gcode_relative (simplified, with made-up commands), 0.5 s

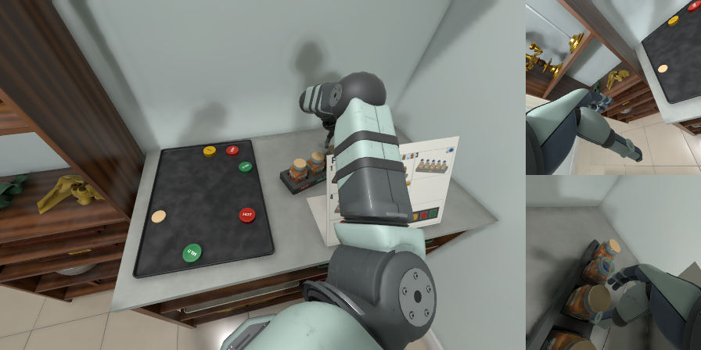R 406 -645 134, 0 1 -100, -45 -89 -1, 52, tips 12 2 104, 20 67 106, 5 67 105, -8 34 51. L 379 228 321, 0 0 -100, -100 0 0, 81, tips 13 10 103, 18 -89 104, 3 -89 105, -11 -90 102. Base. Head -39 49. Camera 114 -50 640, 51 -41 -75, -63 -78 0

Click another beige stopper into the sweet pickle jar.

T1 G91 G1 X0.4 Y1.3 Z1.1 A0.0 B0.0 C0.0 S44.3
T1 M100 (thumb) 0.2 8.5 0.0
T1 M100 (index) 0.0 -4.6 0.0
T1 M100 (middle) 0.0 -5.3 0.0
T1 M100 (ring) 0.1 -0.2 2.6
T2 G91 G1 X0.2 Y0.0 Z0.0
